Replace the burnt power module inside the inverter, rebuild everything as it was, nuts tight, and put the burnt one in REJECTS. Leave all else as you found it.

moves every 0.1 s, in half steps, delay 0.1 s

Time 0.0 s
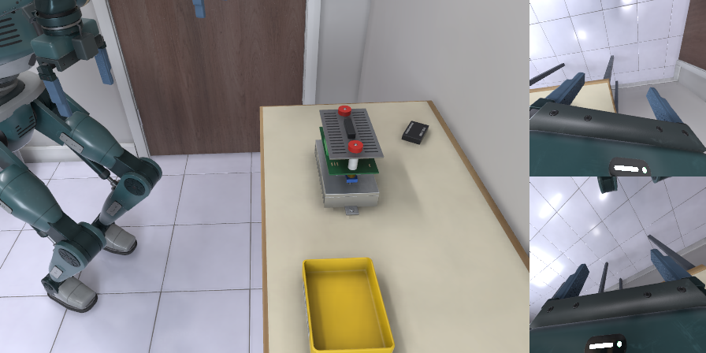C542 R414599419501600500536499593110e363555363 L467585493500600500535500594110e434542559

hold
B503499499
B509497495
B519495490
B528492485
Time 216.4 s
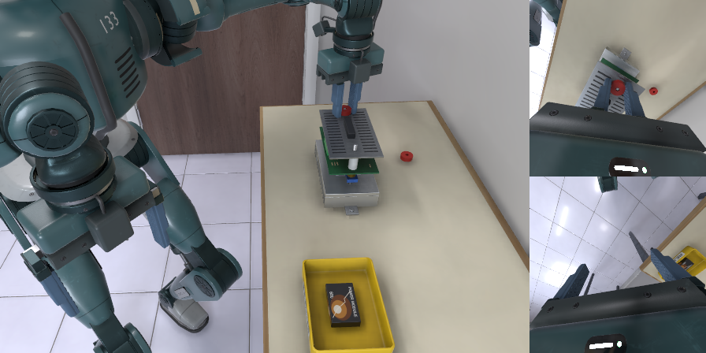C542 R455599319501600500567499574110e387551286 L535614422500600500599500515023e516573492

L498500499500614500500e502496501
L497500497500614500500
L497500497500614500500
L497500497500614500500
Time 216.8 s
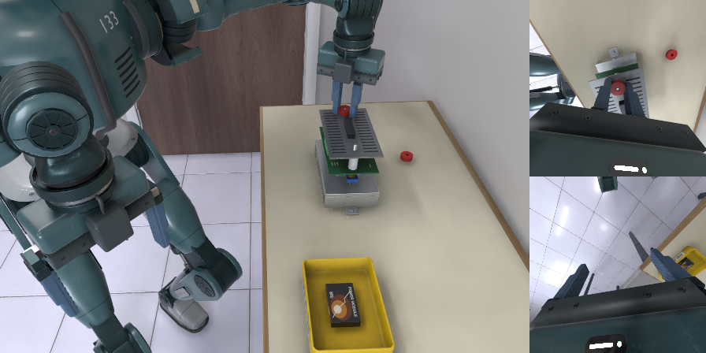C542 R455599319501600500567499574110e387550286 L535614422500600500577500437023e516572492

L497500497500614500500
L496500499500614500500
L496500499500614500500
L496500499500616500500
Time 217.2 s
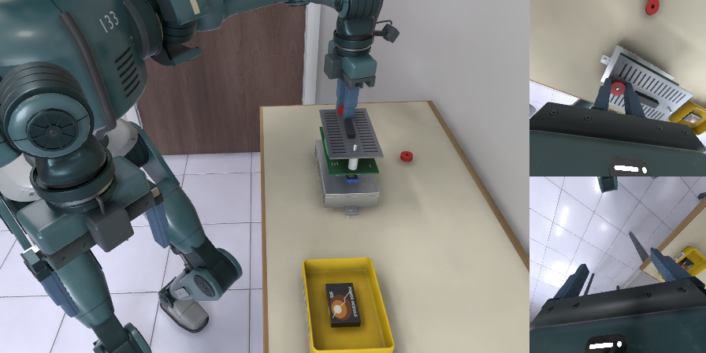C542 R455599319501600500567499574110e387550286 L536614421500600500506500400023e516573492

L496500499500616500500
L497500500500614500500
L497500500500606500500
L497500500500568500500
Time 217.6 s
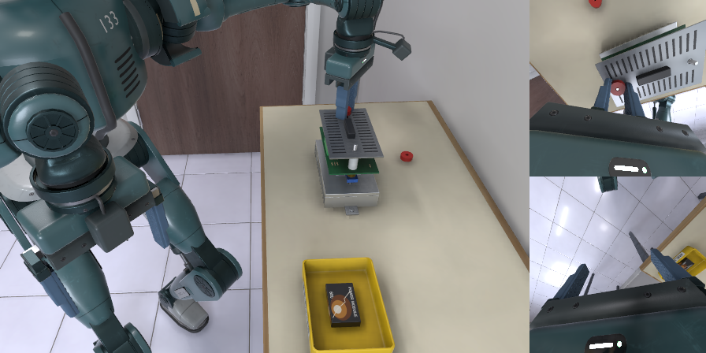C542 R455599319501600500567499574110e387550286 L535614421500600500429500429023e516573492

hold
L497500500500504500500
hold
L497500500500494500510
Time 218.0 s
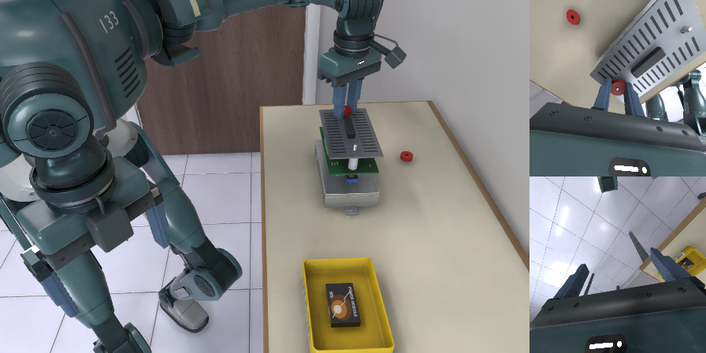C542 R455599319501600500567499574110e387550286 L535614421500600500417500445023e516573492

L497500500500456500509e500492503
L499500502500416500500
L502500501500396500500
L500500500500392500500
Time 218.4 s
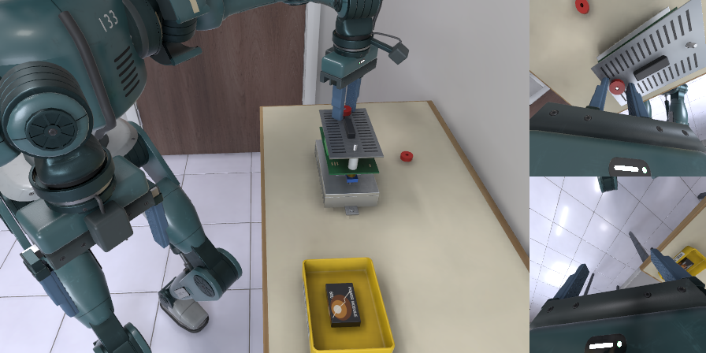C542 R455599319501600500567499574110e387550286 L535614421500600500445500416032e516572493

L500498500500394500500
L500500500500394500500
L500500500500392500500
L500500500500392500500
